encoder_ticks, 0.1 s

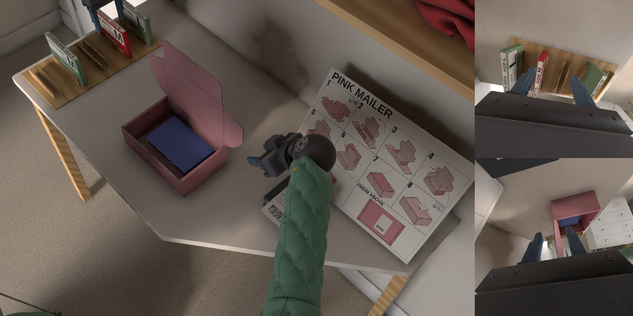R joints 113 49 -113 91 -34 62 -68, 842 -202 174, -5 71 -71, -100 -7 0, 45. L joints 111 57 -103 91 102 -94 -54, 825 435 175, 0 -2 -100, -100 -6 0, 69. Torso joints 443. Base. Camera 347 -704 1185, 36 43 -82, 76 -65 0
3328,2605,766,3079,1656,2756,1270,45,3313,2698,877,3081,3207,983,1436,69,443,0,0,2048

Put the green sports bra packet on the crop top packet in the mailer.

3329,2606,767,3080,1656,2756,1270,45,3297,2667,880,2984,3196,981,1364,69,443,0,0,2048
